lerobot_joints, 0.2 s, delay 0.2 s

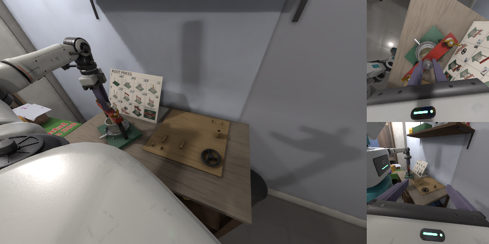R joints 20 51 30 104 -50 97 -35, 376 -294 410, 22 96 -19, 97 -23 -6, 128. L joints 76 105 -69 77 -88 97 117, 247 701 202, 0 0 -100, 58 82 0, 31. Torso joints 374. Base. Head 43 41. Camera 131 57 551, 55 51 -66, 68 -73 0
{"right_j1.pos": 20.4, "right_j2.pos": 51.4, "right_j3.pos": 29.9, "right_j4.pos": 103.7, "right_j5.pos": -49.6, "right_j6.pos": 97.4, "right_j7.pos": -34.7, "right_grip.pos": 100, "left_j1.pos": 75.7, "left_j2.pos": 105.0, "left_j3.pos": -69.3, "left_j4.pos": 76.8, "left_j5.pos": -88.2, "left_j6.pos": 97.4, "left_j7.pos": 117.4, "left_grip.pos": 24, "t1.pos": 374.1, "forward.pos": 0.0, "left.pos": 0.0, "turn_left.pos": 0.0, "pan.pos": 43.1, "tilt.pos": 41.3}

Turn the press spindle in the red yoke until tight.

{"right_j1.pos": 20.3, "right_j2.pos": 51.4, "right_j3.pos": 30.0, "right_j4.pos": 103.7, "right_j5.pos": -49.6, "right_j6.pos": 97.4, "right_j7.pos": -34.8, "right_grip.pos": 100, "left_j1.pos": 75.9, "left_j2.pos": 104.7, "left_j3.pos": -69.5, "left_j4.pos": 76.4, "left_j5.pos": -88.2, "left_j6.pos": 97.5, "left_j7.pos": 66.1, "left_grip.pos": 0, "t1.pos": 374.6, "forward.pos": 0.0, "left.pos": 0.0, "turn_left.pos": 0.0, "pan.pos": 43.0, "tilt.pos": 41.3}
